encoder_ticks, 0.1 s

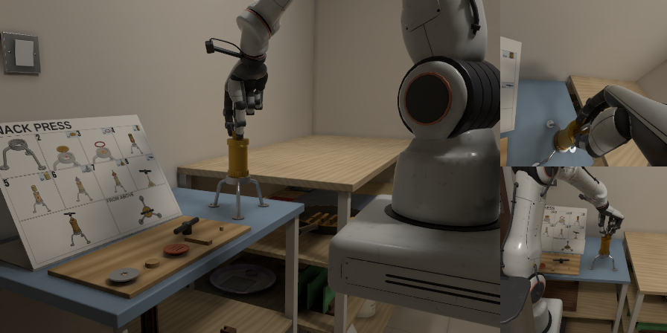R joints 27 12 108 -35 32 33, 600 -305 225, 0 1 -100, 67 -74 0, 21, tips 21 45 177, 35 86 177, 8 89 178, -15 61 79, -31 60 72. Torso joints 508. Base. Camera 14 710 324, 47 -87 -17, -88 -47 0
2356,2182,3277,1651,2412,2422,21,21,45,177,35,86,177,8,89,178,-15,61,79,-31,60,72,508,0,0,2048

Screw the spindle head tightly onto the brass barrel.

2311,2202,3250,1477,2533,2662,6,23,56,174,33,81,176,8,84,175,-15,61,79,-31,60,72,508,0,0,2048
